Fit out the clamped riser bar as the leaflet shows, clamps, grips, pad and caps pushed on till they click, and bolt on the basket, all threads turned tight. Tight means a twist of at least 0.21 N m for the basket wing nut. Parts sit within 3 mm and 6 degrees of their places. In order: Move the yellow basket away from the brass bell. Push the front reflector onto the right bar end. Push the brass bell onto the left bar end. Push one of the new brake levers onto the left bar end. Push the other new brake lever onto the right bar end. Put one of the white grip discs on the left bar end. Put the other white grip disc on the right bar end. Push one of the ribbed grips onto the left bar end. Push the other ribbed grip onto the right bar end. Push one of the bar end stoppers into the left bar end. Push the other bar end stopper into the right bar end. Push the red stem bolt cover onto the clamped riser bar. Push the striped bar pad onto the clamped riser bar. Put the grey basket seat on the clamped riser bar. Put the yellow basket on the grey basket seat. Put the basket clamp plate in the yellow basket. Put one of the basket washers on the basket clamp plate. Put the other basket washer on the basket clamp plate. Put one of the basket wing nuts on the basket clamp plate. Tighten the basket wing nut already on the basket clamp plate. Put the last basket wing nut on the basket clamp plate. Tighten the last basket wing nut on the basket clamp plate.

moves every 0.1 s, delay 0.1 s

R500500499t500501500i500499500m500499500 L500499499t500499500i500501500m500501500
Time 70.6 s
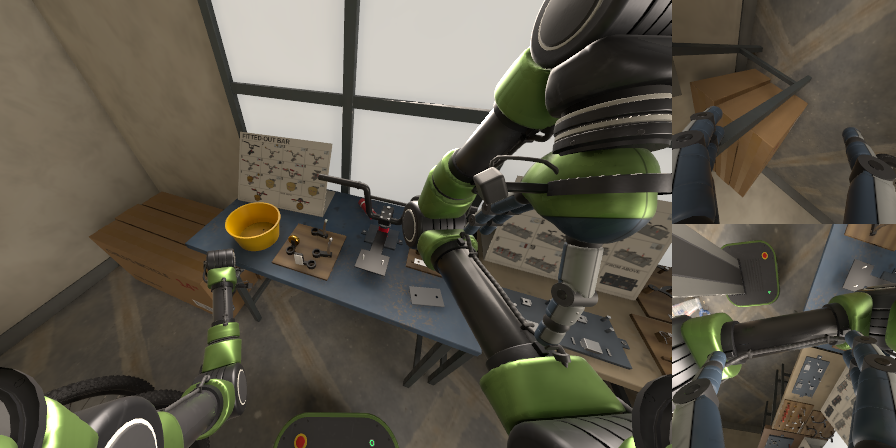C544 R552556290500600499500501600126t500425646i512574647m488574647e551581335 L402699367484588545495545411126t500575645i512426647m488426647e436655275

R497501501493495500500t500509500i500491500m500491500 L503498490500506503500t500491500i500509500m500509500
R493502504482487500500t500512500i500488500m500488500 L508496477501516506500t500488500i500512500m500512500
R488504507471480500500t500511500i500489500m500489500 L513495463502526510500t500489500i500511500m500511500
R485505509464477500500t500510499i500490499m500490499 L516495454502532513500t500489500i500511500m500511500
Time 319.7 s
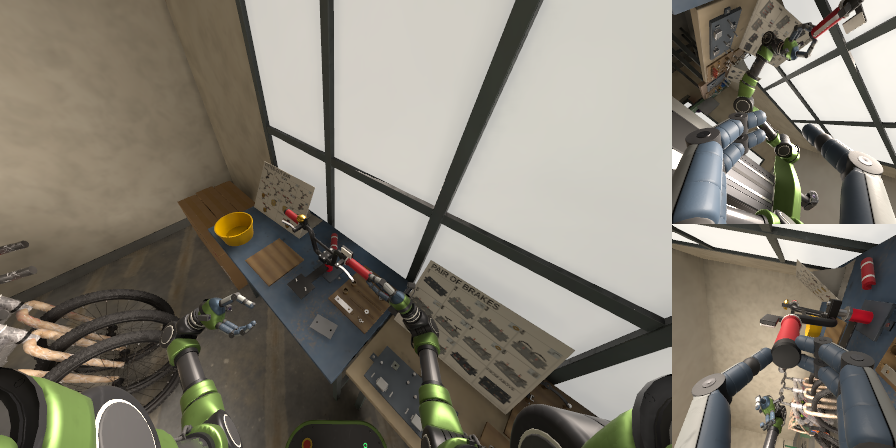C544 R533672360428490569511596526023t500480644i512521646m488520646e557661248 L437662324599491491501431573040t500529646i512472647m488472646e437660253

Rt500498500i500502500m500502500
Rt500497500i500503500m500503500
Ri500503500m500503500
R501499498t500498499i500502499
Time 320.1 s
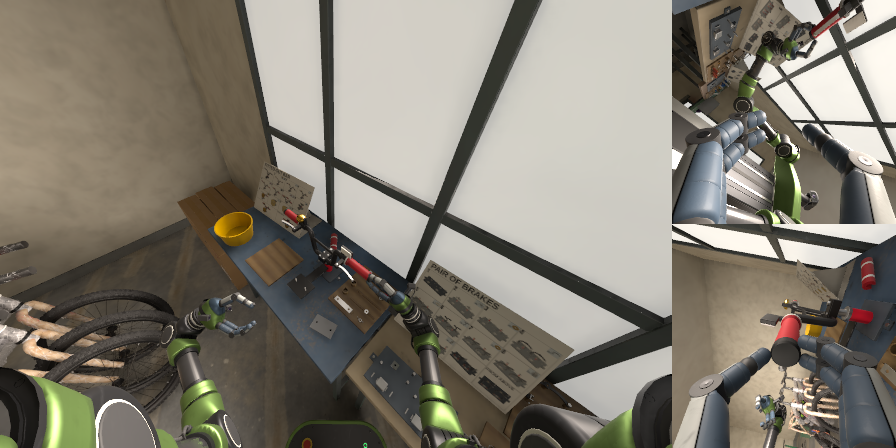C544 R533672359428489569511596526030t500477644i512524646m488523646e557661248 L437662324599491491501431573040t500529646i512472647m488472646e437660253

Rt500499500
Rt500497501i500502500m500502500
Rt500497501i500502501m500502500
Rt500497501i500502501m500502500
Ri500502501
Rm500501500
Rt500499500
hold
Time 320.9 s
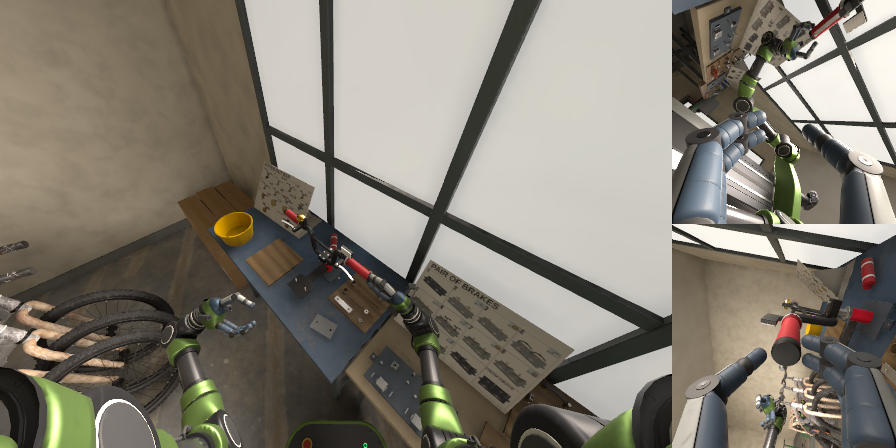C544 R533672359428489569511596526039t500472645i512528647m488527646e557661248 L437662324599491491501431573040t500529646i512472647m488472646e437660253

hold
R508501492
R516502484
R523503477
R525503476
R518502481
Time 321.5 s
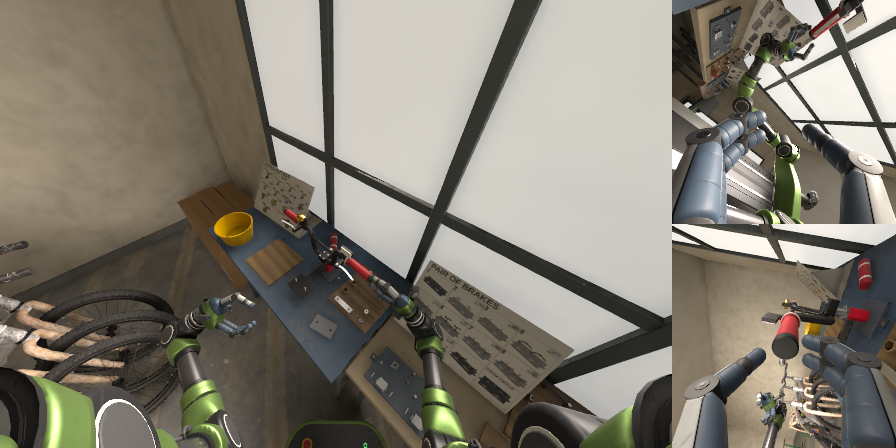C544 R536672356428489569511596526039t500471645i512528647m488527646e557661246 L437662324599491491501431573040t500529646i512472647m488472646e437660253

R511501488
hold
hold
hold
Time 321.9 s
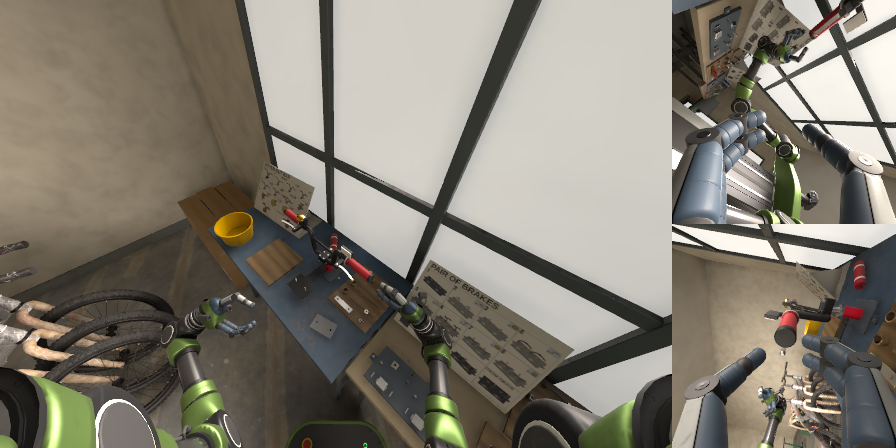C544 R541673352428489569511596526039t500471645i512528647m488527646e556661244 L437662324599491491501431573040t500529646i512472647m488472646e437660253

hold
R504508505491496492500i500499499
R507516512482492484500t500509498i500492498m500493499
R511524518473489477500t500502500i500497500m500497500
R513528521468489474500t500508498i500494499m500494499
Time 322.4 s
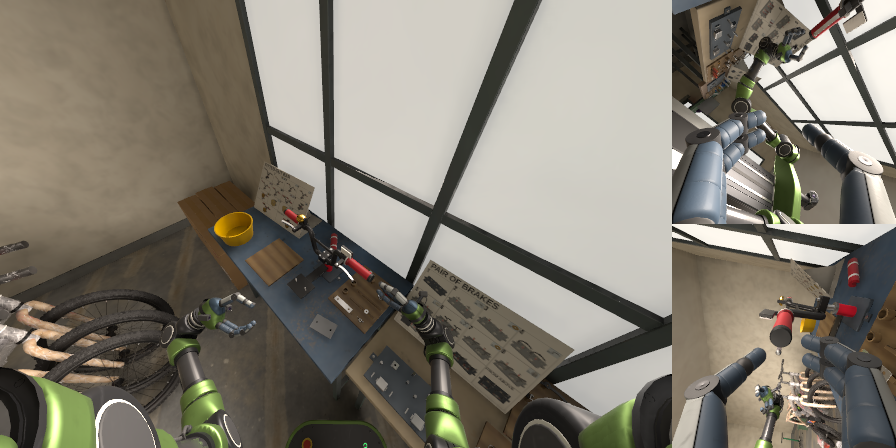C544 R541675353426498567515597520036t500473645i512526646m488526646e557661244 L437662324599491491501431573040t500529646i512472647m488472646e437660253

R514530522465491472500t500519493i500485495m500485495
R514529523464494471500t500503500i500497500m500497500
R514528523463498471500t500494503i500504502m500504502
R513527523463502471500
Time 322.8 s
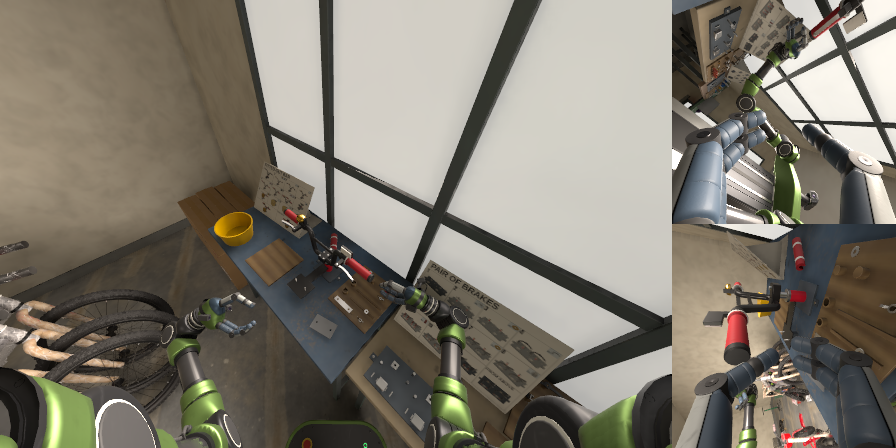C544 R544685359424540551541591491011t500487641i512515643m488515643e560660252 L437662324599491491501431573040t500529646i512472647m488472646e437660253

R513527523463506472500
R513528523464510472500
R514528523466515472500
R514528523468519471500
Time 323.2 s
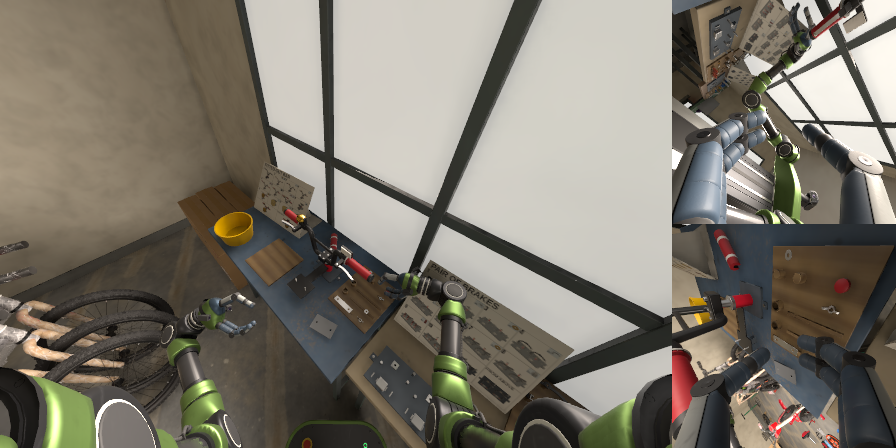C544 R548695366442576530564565458030t500476646i512523647m488523647e563659261 L437662324599491491501431573040t500529646i512472647m488472646e437660253

R514528522472523471500
R514527522475526470500
R514527522480527470500
R513525520485526472500
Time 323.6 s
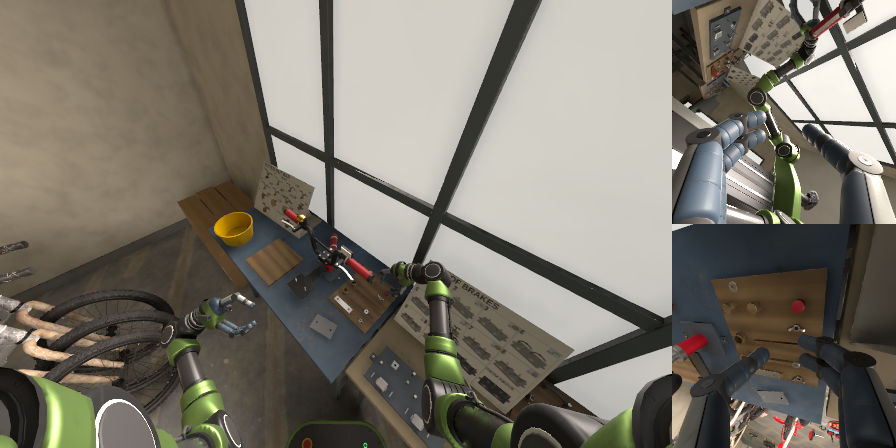C544 R553704372472596510565527429031t500476646i512523647m488524647e562657269 L437662324599491491501431573040t500529646i512472647m488472646e437660253

R510518514491519479500
hold
R503504502499505494500
hold
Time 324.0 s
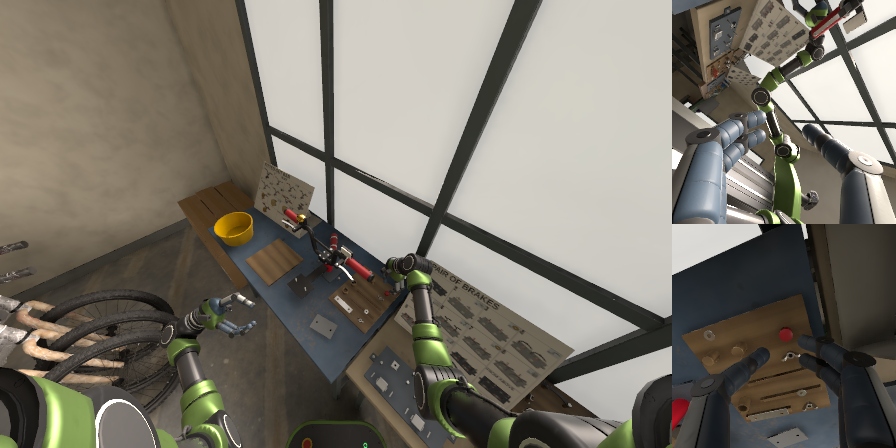C544 R557711377497600500551501414031t500476646i512523647m488524647e559654276 L437662323599491491501431573040t500529646i512472647m488472646e437660252

hold
hold
R500510499
R499520498500501499500
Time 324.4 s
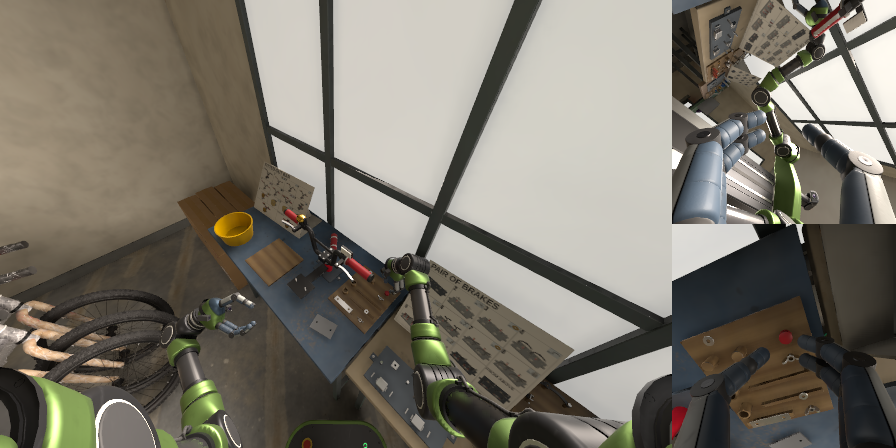C544 R557712377499600500550500413031t500476646i512523647m488524647e559655276 L437662324599491491501431573040t500529646i512472647m488472646e437660253

R498528497
R498529497
R499527498
R499523498
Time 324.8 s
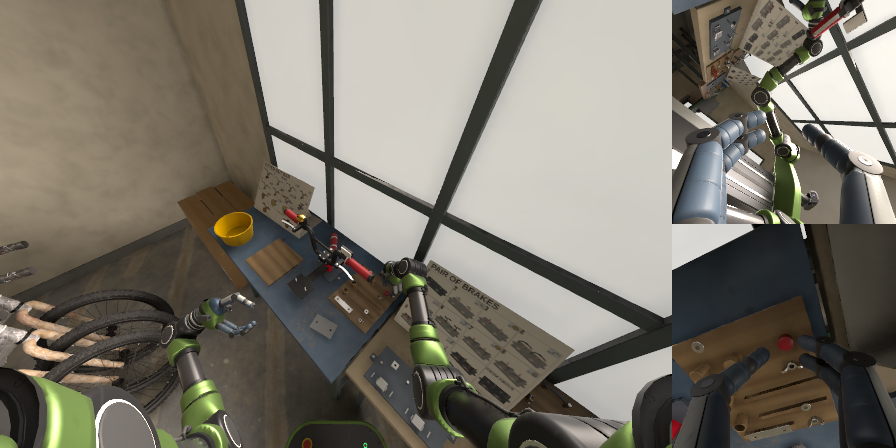C544 R557718377500600500549500413031t500476646i512523647m488524647e559655276 L437662324599491491501431573040t500529646i512472647m488472646e437660253

R500515499
hold
R500503499
hold
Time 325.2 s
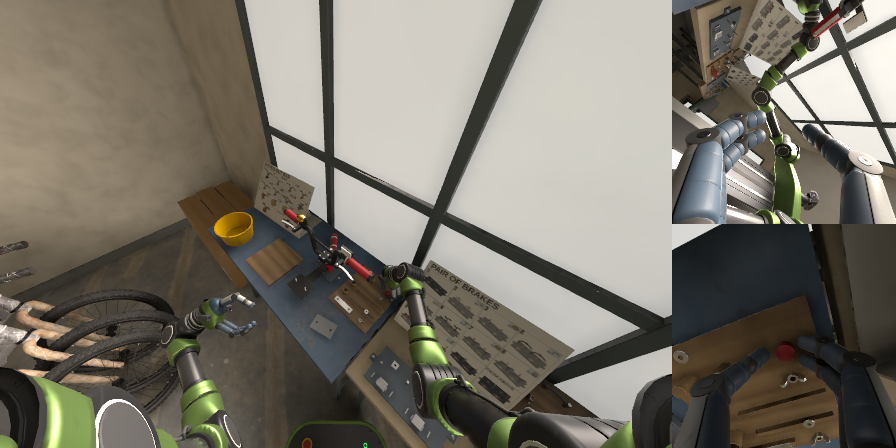C544 R557724377500600500549500413031t500476646i512523647m488524647e559654276 L437662324599491491501431573040t500529646i512472647m488472646e437660253

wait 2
Rt500505500i500495500m500495500
hold
Rt500505500i500495500m500495500
Rt500505500i500495500m500495500
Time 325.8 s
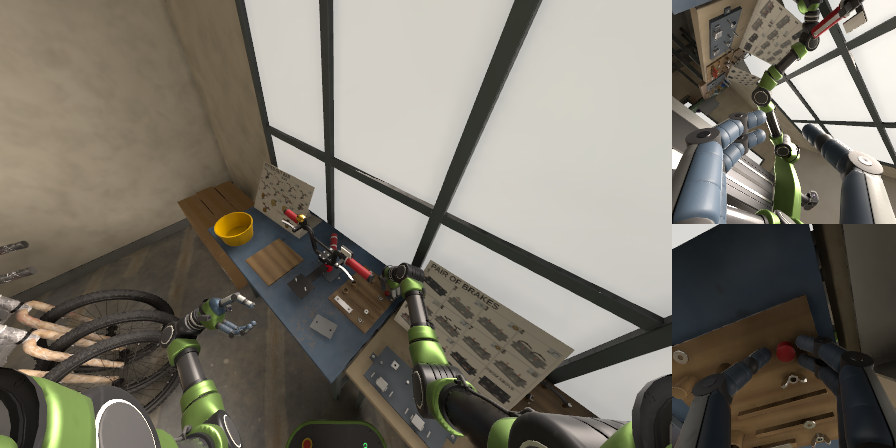C544 R557724377500600500549500413025t500478646i512520647m488521647e559654277 L437662324599491491501431573040t500529646i512472647m488472646e437660253

Rt500505500i500495500m500495500
Rt500505500i500495500m500495500
Rt500505500i500495500m500495500
Rt500501500i500494500m500494500
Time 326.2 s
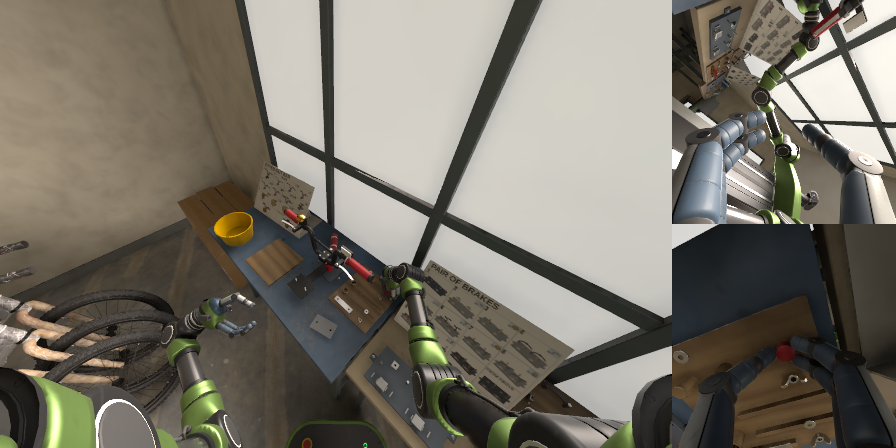C544 R557724377500600500549500413015t500483646i512515647m488516647e559654276 L437662324599491491501431573040t500529646i512472647m488472646e437660253

Rt500503499i500498499m500498499
Rt500507497i500496498m500496498
Rt500512495i500494497m500494497
hold
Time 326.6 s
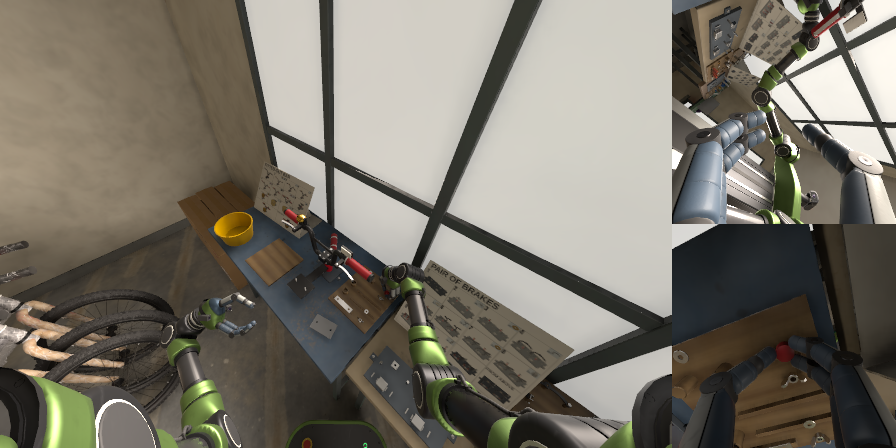C544 R557724377500600500549500413013t500484645i512513647m488514647e559654277 L437662324599491491501431573040t500529646i512472647m488472646e437660253

Ri500493497m500493497
Rt500509497
hold
hold
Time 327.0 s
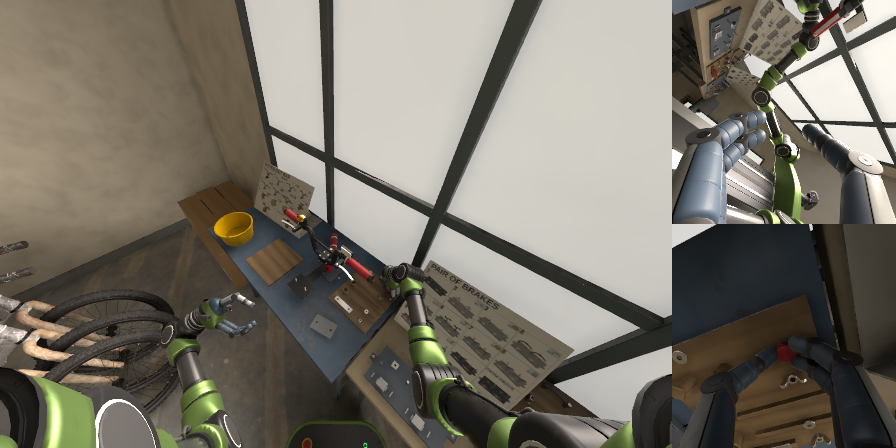C544 R557725377500600500549500413012t500485645i512513646m488514646e559654276 L437662324599491491501431573040t500529646i512472647m488472646e437660253

R500486497500499500500
R499472492499497499500
R495459477498491499500
R490455461496486498500
R486456447496482499500
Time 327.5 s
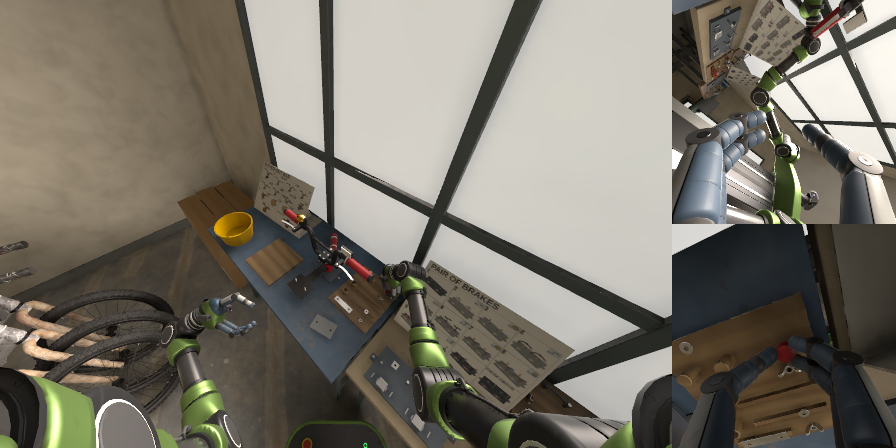C544 R556719375501600499551499414012t500485645i512513646m488514646e558655274 L437662323599491491501431573040t500529646i512472647m488472646e437660252

R483457441497481499500
R479458439499481500500
R474459440500482501500
R467459443502482500500
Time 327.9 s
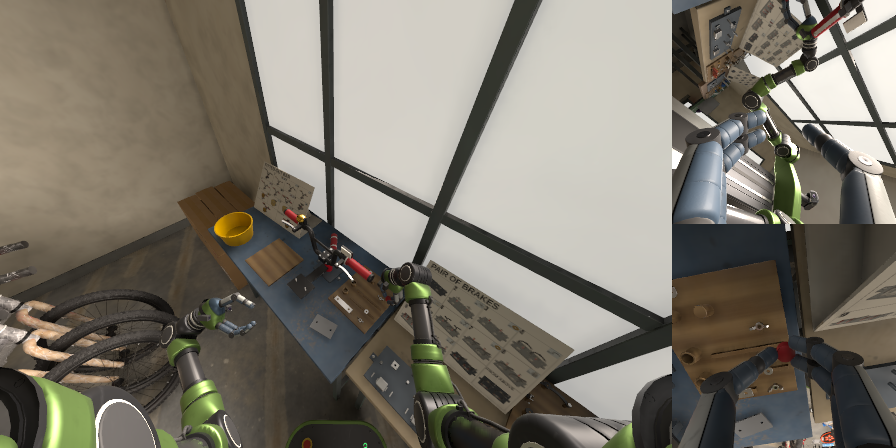C544 R552706359503600497566496425012t500485645i512513646m488514646e557659262 L437662324599491491501431573040t500529646i512472647m488472646e437660253

R461458447503482500500
R456458451504481500500
R454457453505481500500
R452457455506481501500
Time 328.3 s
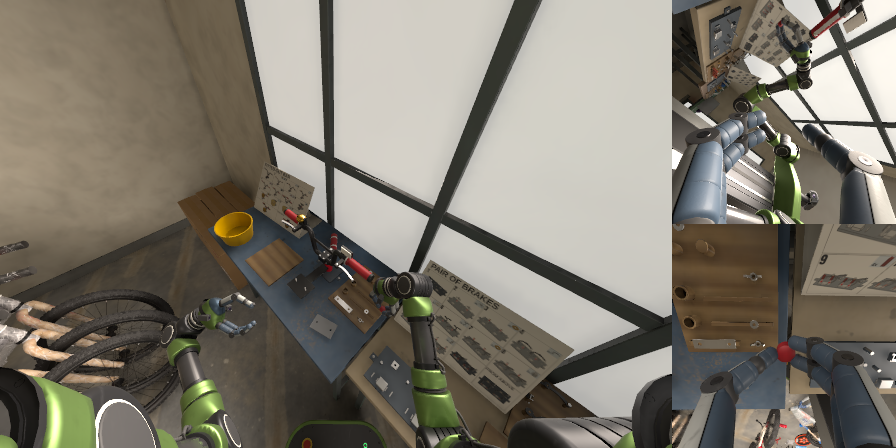C544 R541693343503600501579498439012t500485645i512513646m488514646e556661249 L437662324599491491501431573040t500529646i512472647m488472646e437660253

R451457456507480502500
R451457456507480503500
R452458457508480504500
R456461460507481505500
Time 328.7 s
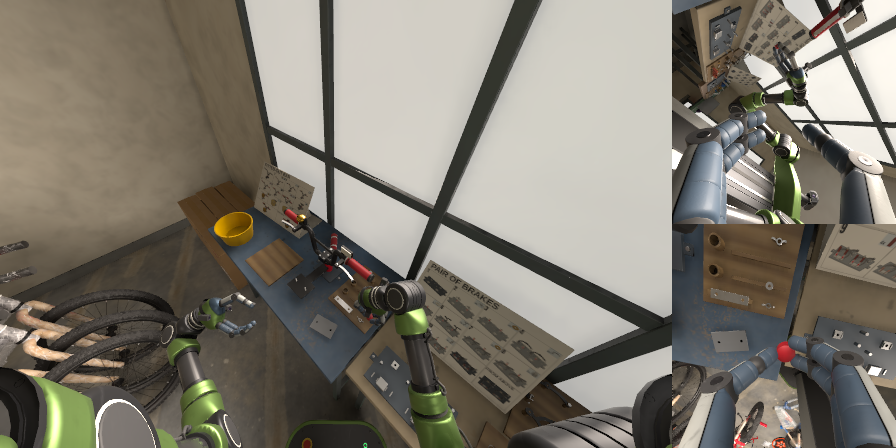C544 R526680330502600509590502456012t500485645i512513646m488514646e556661240 L437662324599491491501431573040t500529646i512472647m488472646e437660253

R462466465507483505500
R474476476
R485486486
hold
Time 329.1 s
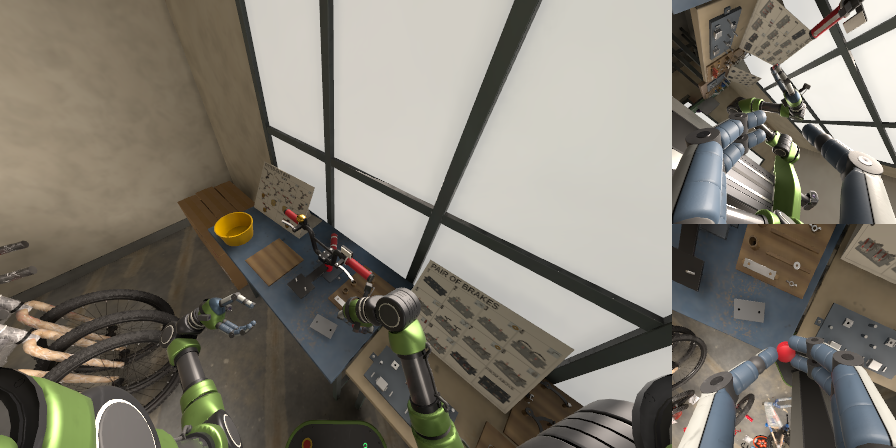C544 R514669320495599516596509474012t500485645i512513646m488514646e558661237 L437662324599491491501431573040t500529646i512472647m488472646e437660253

R498498497500499501500
hold
hold
hold
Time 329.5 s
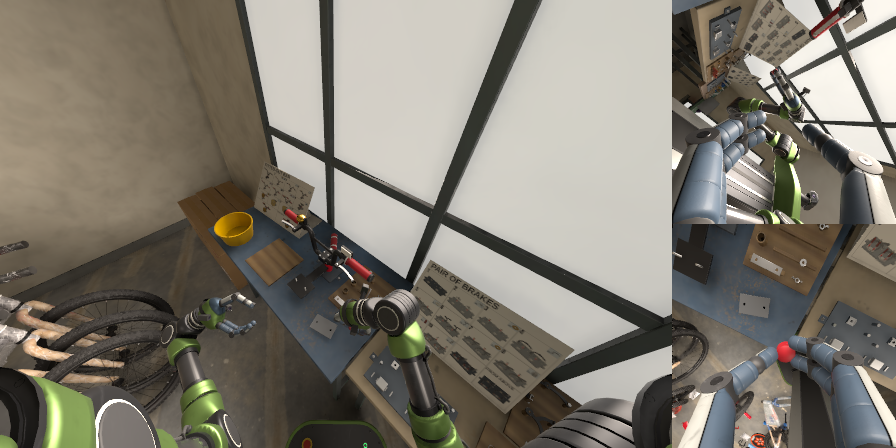C544 R512668318494598516596510476012t500485645i512513646m488514646e558661236 L437662324599491491501431573040t500529646i512472647m488472646e437660253

hold
B501502499
B504506496
B506509494
B505507496
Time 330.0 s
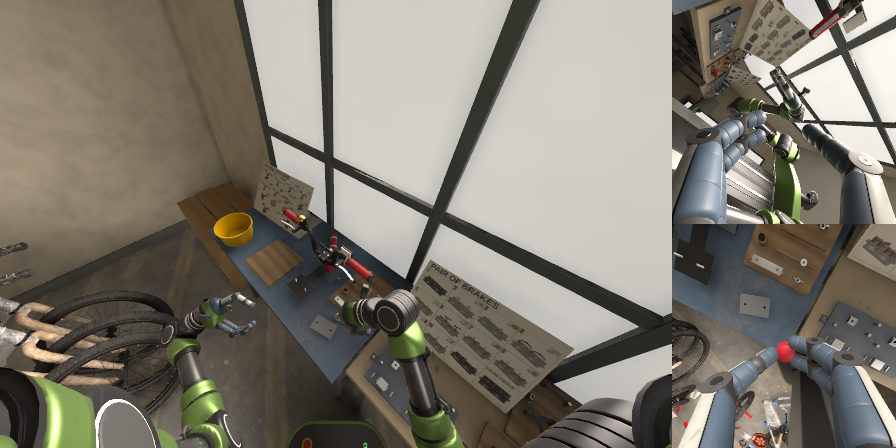C544 R512668318493598517596510476012t500485645i512513646m488514646e558661237 L437662324599491491501431573040t500529646i512472647m488472646e437660253

hold
B501501499
B501501498
R503499498 B501502498
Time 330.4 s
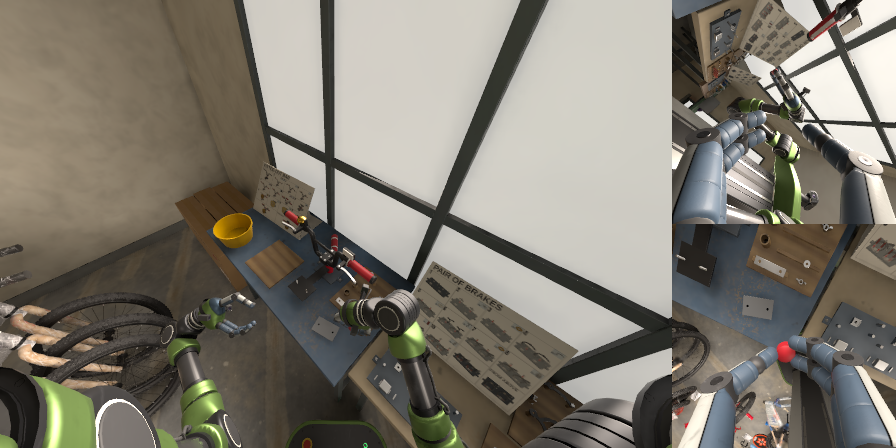C544 R512668318494598516596510476012t500485645i512513646m488514646e559661236 L437662324599491491501431573040t500529646i512472647m488472646e438660253

B502503498
B503505498
B504506497
B504506496
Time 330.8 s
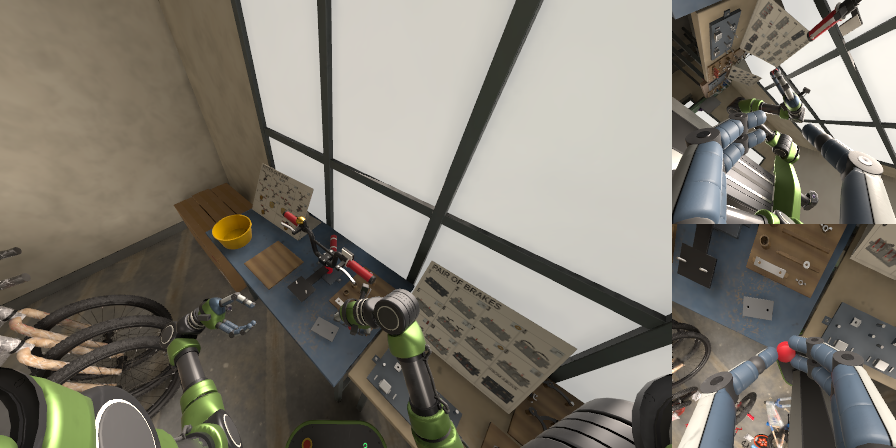C544 R512668318494598517596510476012t500485645i512513646m488514646e558661237 L437662324599491491501431573040t500529646i512472647m488472646e437660253

B504506496
B504507496
B505508495
B505508495
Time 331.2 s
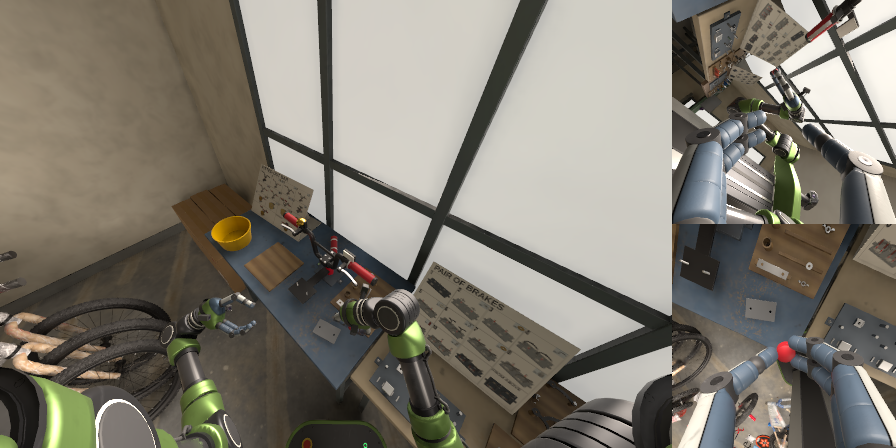C544 R512668318494598516596510476012t500485645i512513646m488514646e558661236 L437662324599491491501431573040t500529646i512472647m488472646e437660253

B505508495
B506509495
B506509494
B506510494
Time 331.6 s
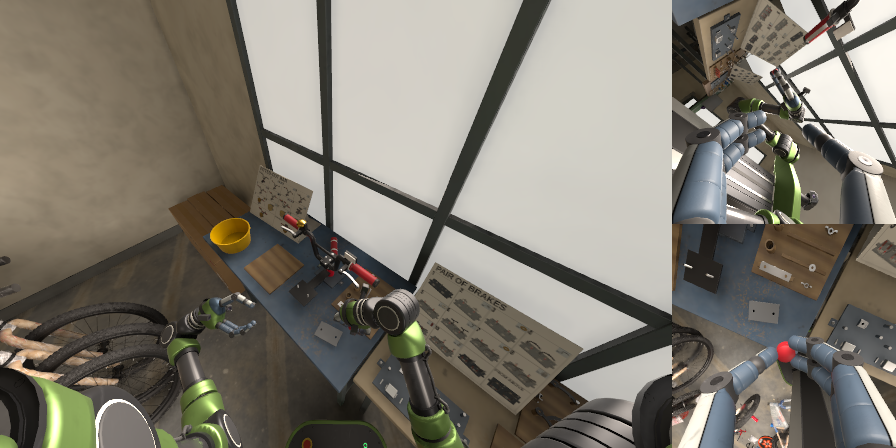C544 R512668318494598517596510476012t500485645i512513646m488514646e559661236 L437662324599491491501431573040t500529646i512472647m488472646e438660253

B506510494
B507510494
B506509494
B506509494
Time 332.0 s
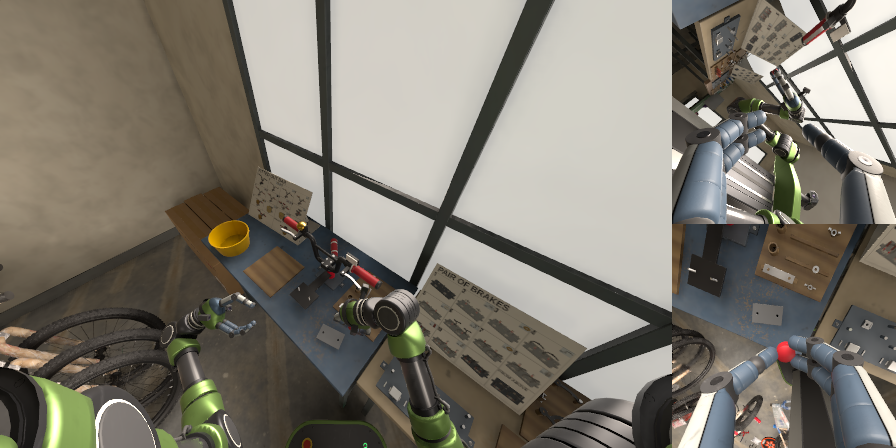C544 R512668318494598517596510476012t500485645i512513646m488514646e559661236 L437662324599491491501431573040t500529646i512472647m488472646e438660253

B506509494
B506509494
B506509494
Ri500492497 B506509494
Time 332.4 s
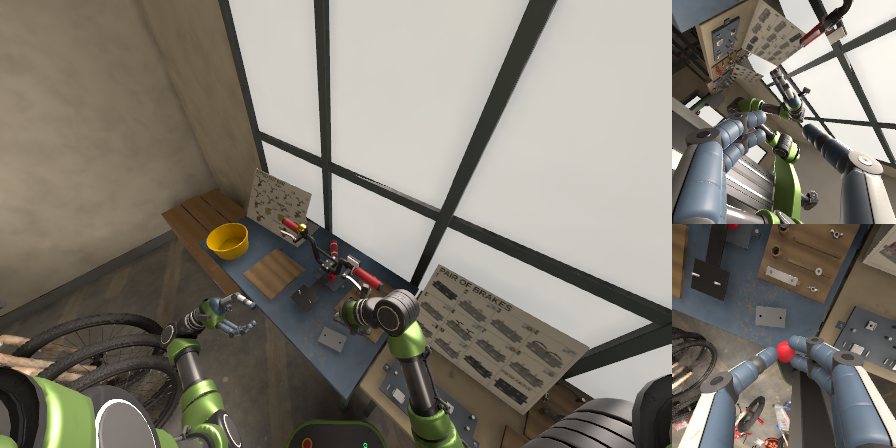C544 R512668318494598516596510476012t500485645i512513646m488514646e559661236 L437662324599491491501431573040t500529646i512472647m488472646e437660253

B506508495
B505508495
B504507496
B504507496
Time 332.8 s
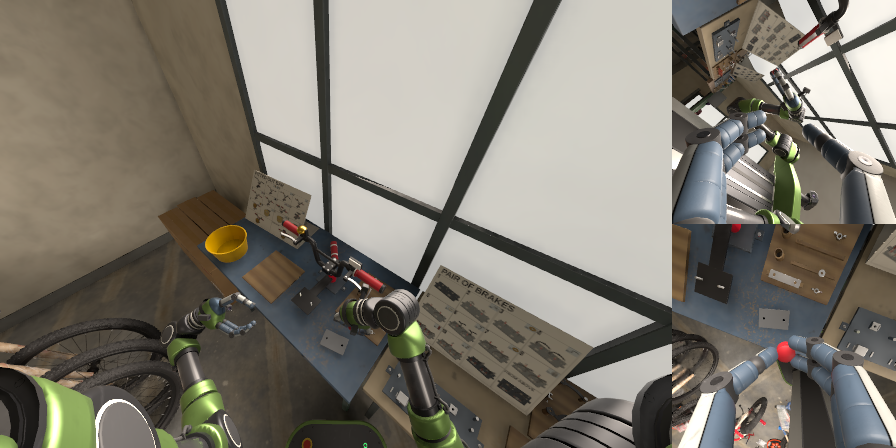C544 R512668318494598516596510476012t500485645i512513646m488514646e559661236 L437662324599491491501431573040t500529646i512472647m488472646e438660253

B504506496
B504505496
B503504497
B502504498
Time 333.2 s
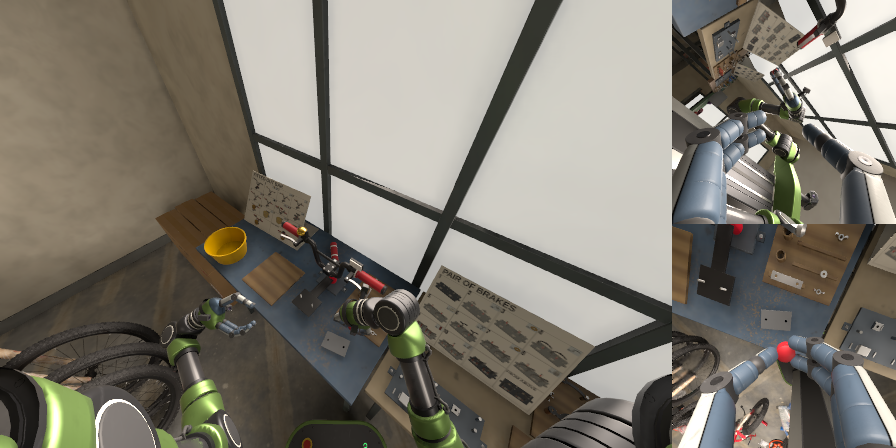C544 R512668318494598516596510476012t500485645i512513646m488514646e559661236 L437662324599491491501431573040t500529646i512472647m488472646e438660253

B501503499
B501502499
hold
hold
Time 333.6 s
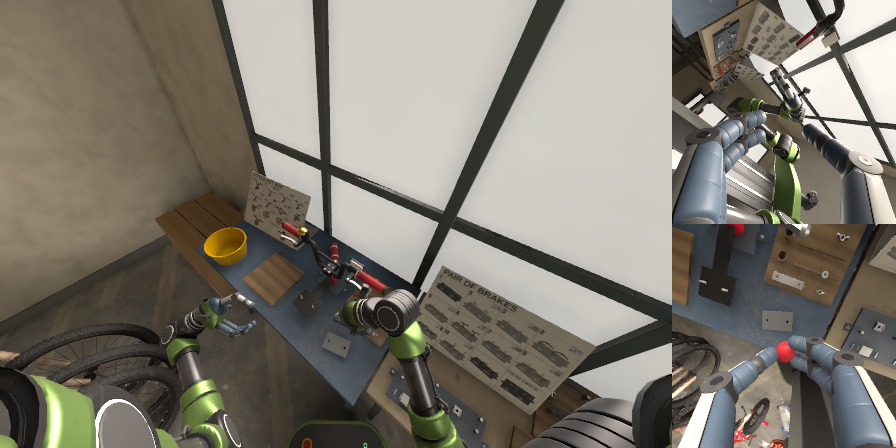C544 R512668318494598517596510476012t500485645i512513646m488514646e559661236 L437662324599491491501431573040t500529646i512472647m488472646e437660253

hold
hold
hold
hold
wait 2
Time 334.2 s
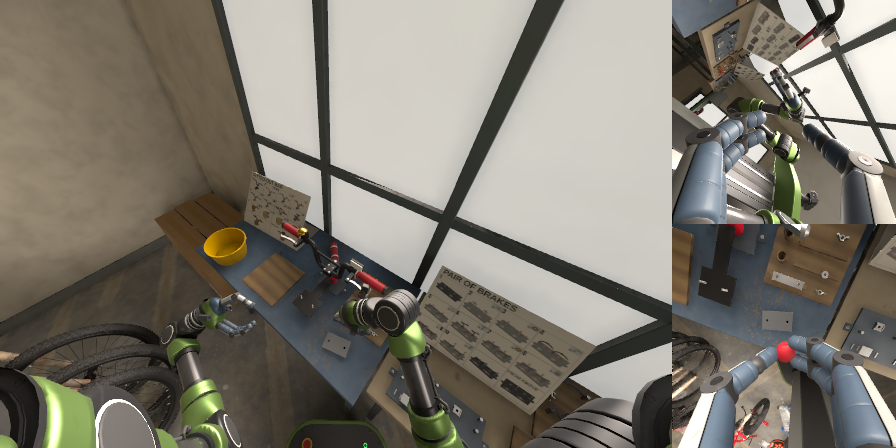C544 R512668318494598516596510476012t500485645i512513646m488514646e558661236 L437662324599491491501431573040t500529646i512472647m488472646e437660253

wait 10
B500502499
B500508495
B500518489
B501529482
B501539476
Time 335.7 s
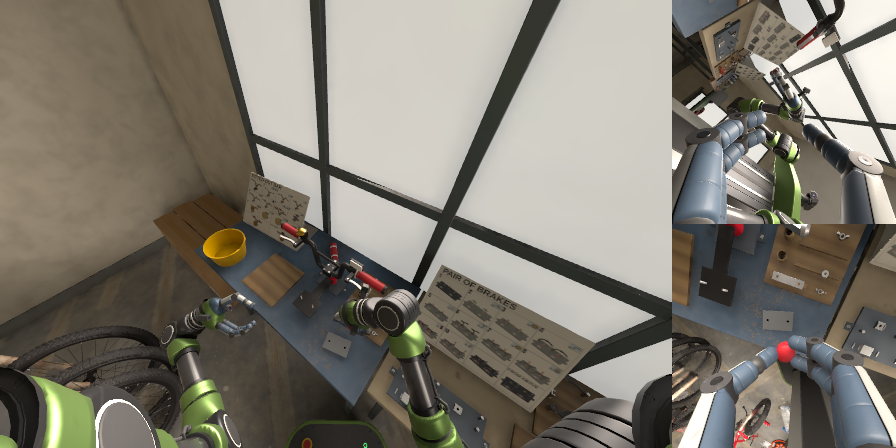C544 R511668318493598516596511476012t500485645i512513646m488514646e556661236 L436662324599491491501431573040t500529646i512472647m488472646e435660253

B502548470
B502555466
B503561462
B503564460
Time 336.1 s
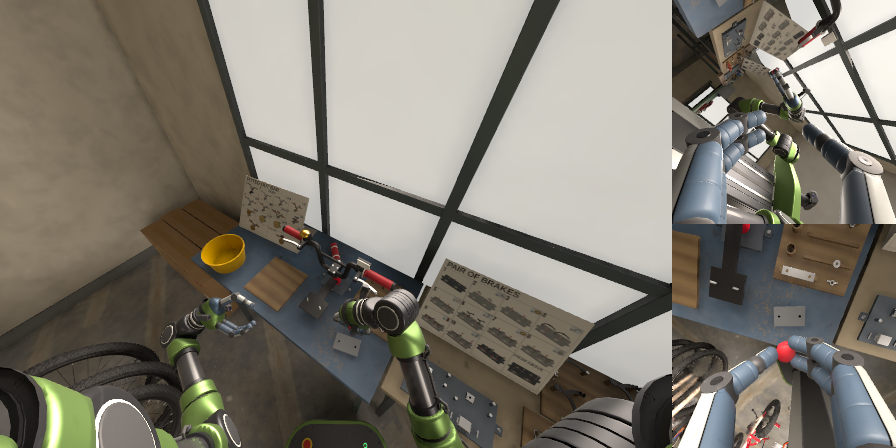C544 R512668318494598517596510476012t500485645i512513646m488514646e558661237 L437662324599491491501431573040t500529646i512472647m488472646e437660253

B503566459
B503565459
B503563461
B503559463
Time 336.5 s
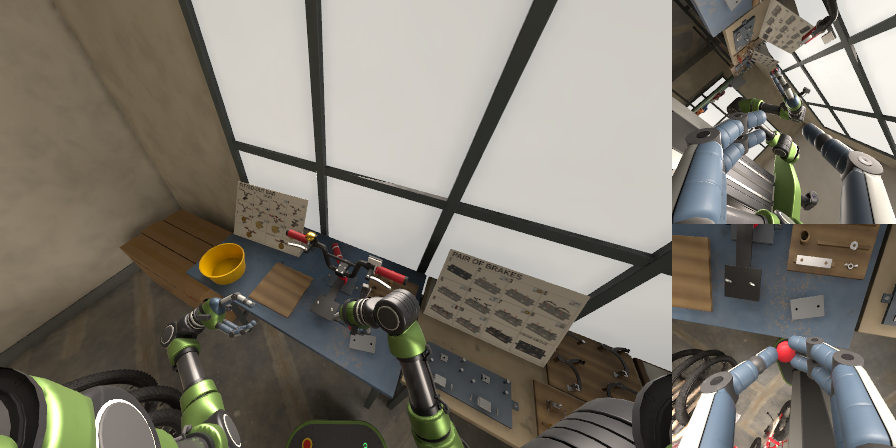C544 R512668318494598516596510476012t500485645i512513646m488514646e558661237 L437662324599491491501431573040t500529646i512472647m488472646e437660253

B502553467
B502545472
B501536478
B501526484
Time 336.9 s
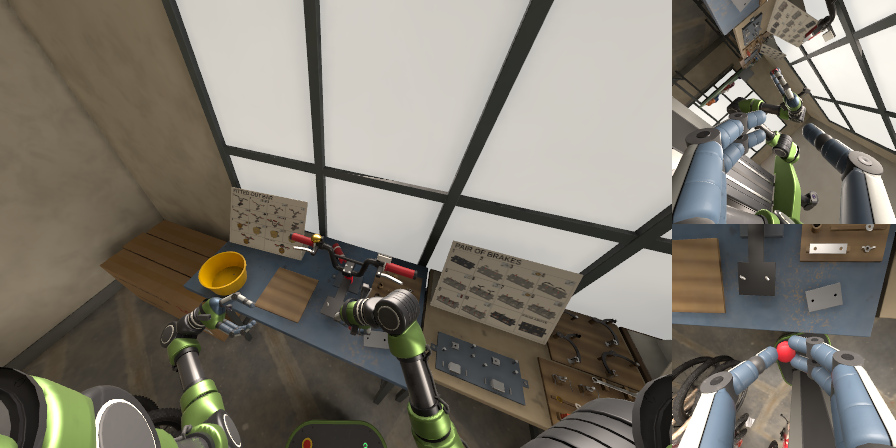C544 R513668318494598516597510476012t500485645i512513646m488514646e560661236 L438663324599491491500431573040t500529646i512472647m488472646e439660253

B500515490
B502506496
B509504498
B521508496
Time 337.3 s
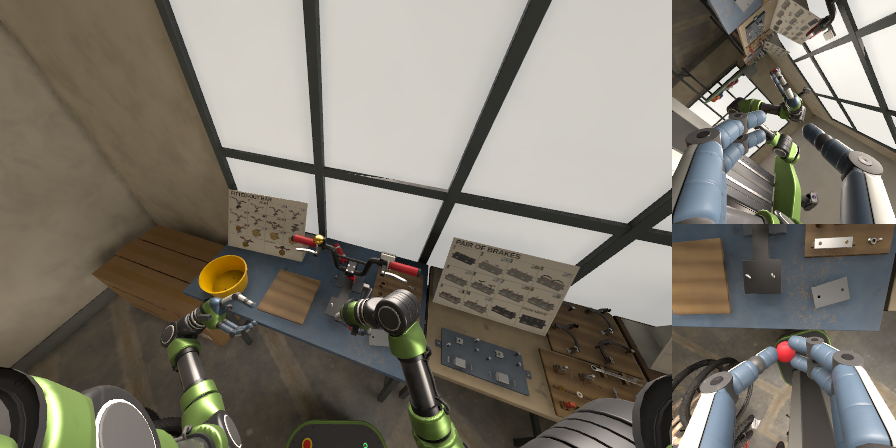C544 R513668318494598516596510476012t500485645i512513646m488514646e560661236 L438662324599491491501431573040t500529646i512472647m488472646e439660253

B533514493
B543520491
B550524490
B556526488
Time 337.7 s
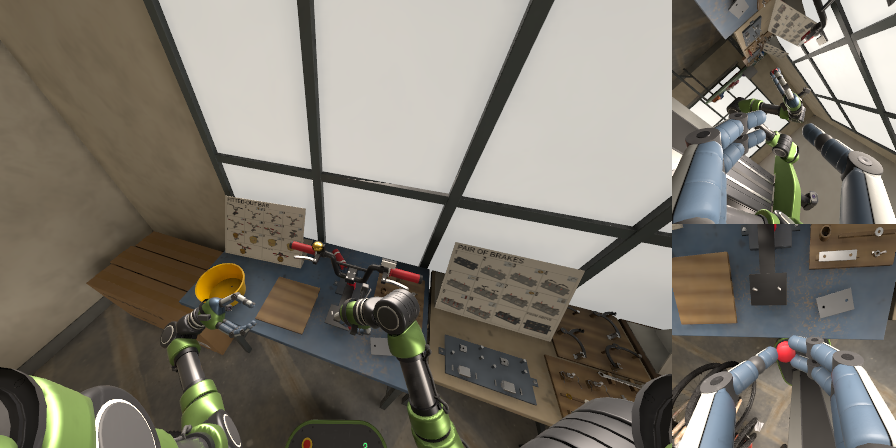C543 R511668319493598517596511476012t500485645i512513646m488514646e557661238 L436662325599491491501431572040t500529646i512472647m488472646e436660255

B559526488
B559526487
B556525488
B552523489
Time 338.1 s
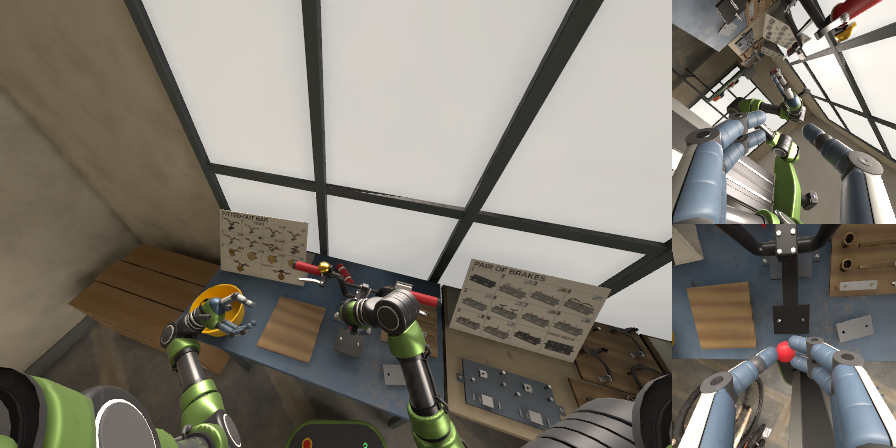C544 R512668318494598516596510476012t500485645i512513646m488514646e559661236 L437663324599491491501431573040t500529646i512472647m488472646e438660253

B545520491
B535516492
B524511494
B512505497
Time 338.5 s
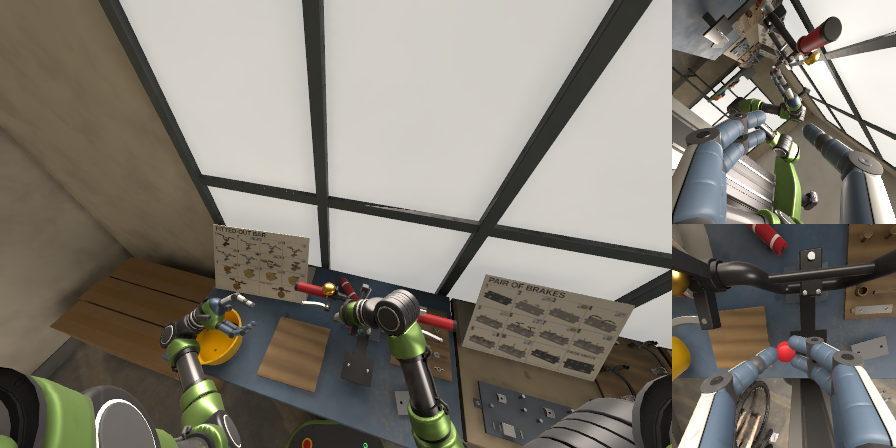C544 R512668317494599516597510476012t500485645i512513646m488514646e559661234 L437663323599491491501431573040t500529646i512472647m488472646e438660251

hold
hold
hold
hold
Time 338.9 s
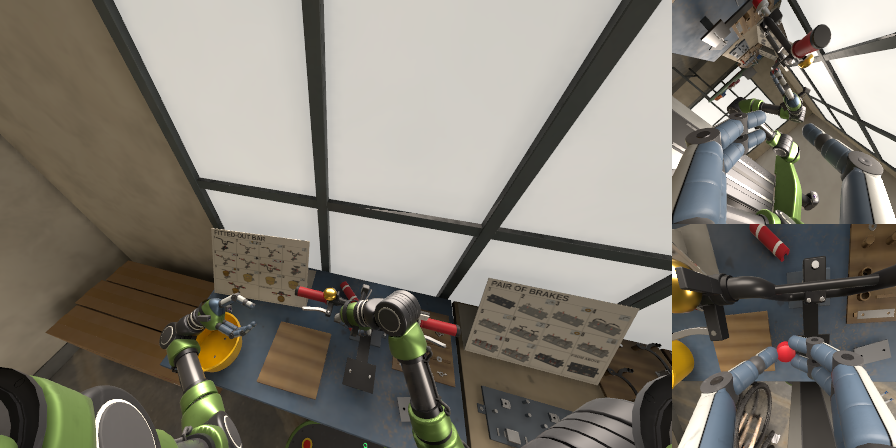C544 R512668318494598517596510476012t500485645i512513646m488514646e558661236 L437662323599491491501431572040t500529646i512472647m488472646e437660253

hold
R509500512502502499500
R519499522503503498500
R530498536504505498500
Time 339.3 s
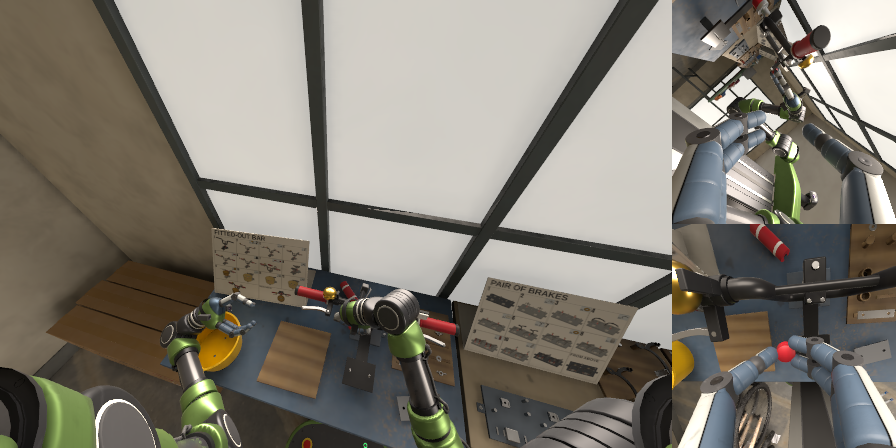C544 R513668319494598517596510476012t500485645i512513646m488514646e558661236 L437663324599491491501431573040t500529646i512472647m488472646e437660253

R536499546502506498500
R538504553499507498500
R537511555494508499500
R532523548491510499500
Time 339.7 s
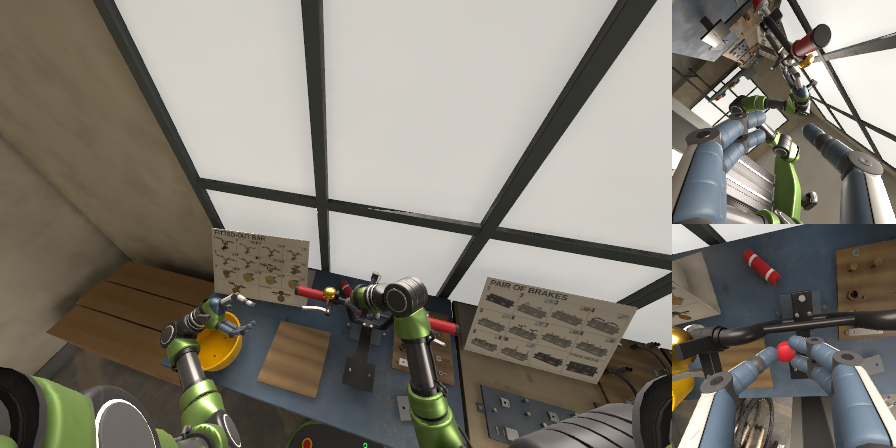C544 R522668332497598519595509470012t500485645i512513646m488514646e556661245 L437662324599491491501431573040t500529646i512472647m488472646e437660253

R525533537488512499500
R517540522487514499500
R510541509487515499500
R505531502491511499500
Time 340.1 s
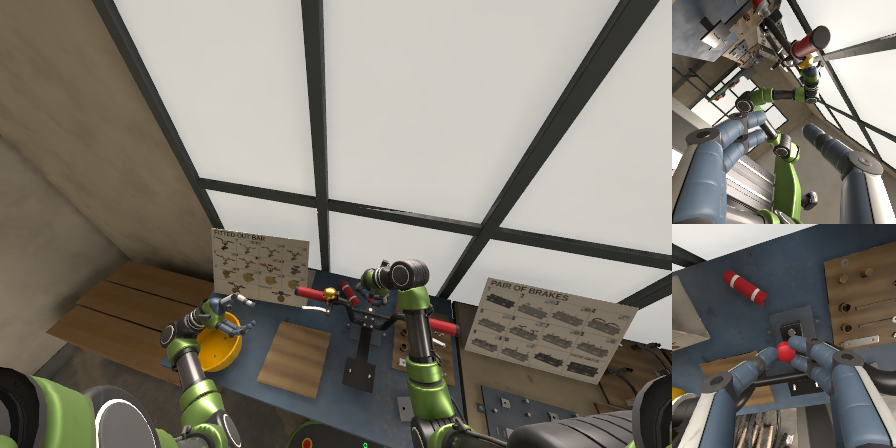C544 R530677344499600508591504459012t500485645i512513646m488514646e555660255 L437662324599491491501431573040t500529646i512472647m488472646e437660253

R503518499495507499500
R501507499t500508497i500491496m500492497
hold
hold
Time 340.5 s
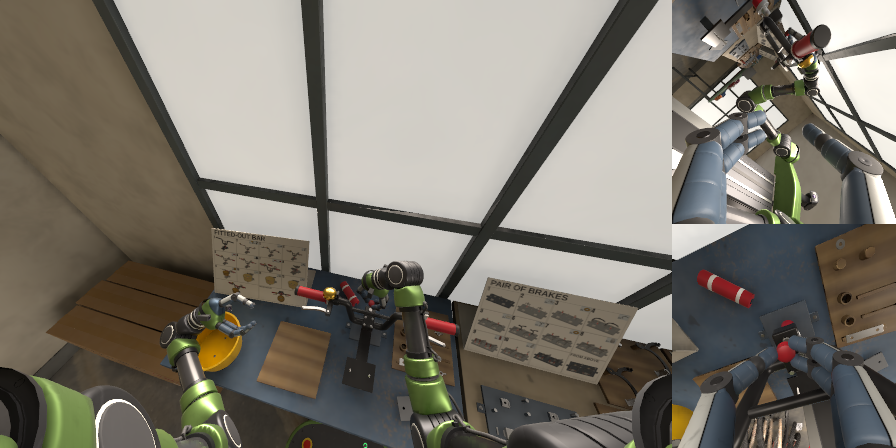C544 R531684345500600500587500450012t500485645i512513646m488514646e555660256 L437662324599491491501431573040t500529646i512472647m488472646e437660253

hold
R501506498
R501512497500500501500
R501517496
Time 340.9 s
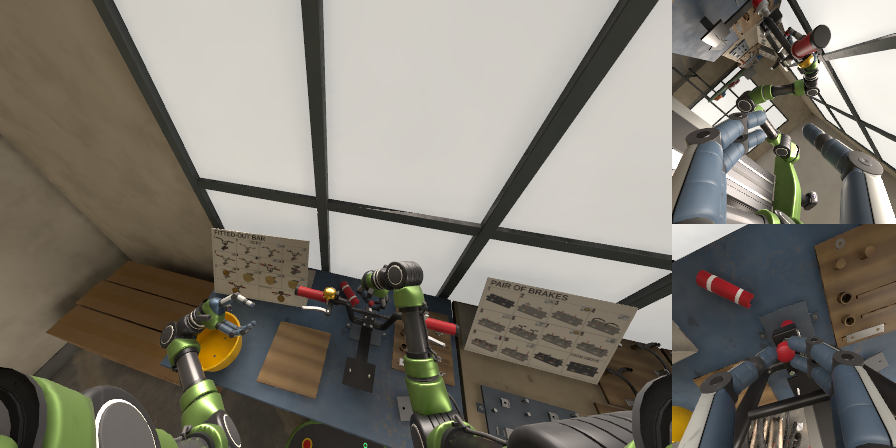C544 R531685345500600500587499450011t500485645i512513646m488514646e555660256 L437662324599491491501431573040t500529646i512472647m488472646e437660253

R501518495
R501514496
hold
hold
